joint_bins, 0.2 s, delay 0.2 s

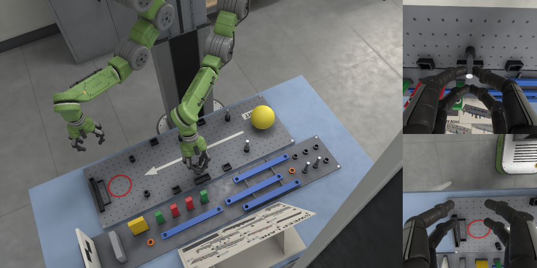R joints 62 -28 79 53 132 131 -20, 259 -533 139, 0 0 -100, 0 100 0, 49, tips 18 -32 147, 18 32 147, -18 32 147, -18 -32 147. L joints -48 23 24 45 137 94 111, 513 -194 75, 34 0 -94, 0 100 0, 5, tips 18 10 146, 18 -11 146, -18 -5 145, -18 4 145. Torso joints 805. Base. Camera 1099 -386 1325, -49 18 -85, 42 91 -5

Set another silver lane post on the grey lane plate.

128 128 128 128 128 128 128 100 128 128 128 128 128 128 128 128 128 128 128 128 128 128 128 128 128 128 128 0 128 128 128 128 128 128 128 128 128 128 128 128 128 128 128 128
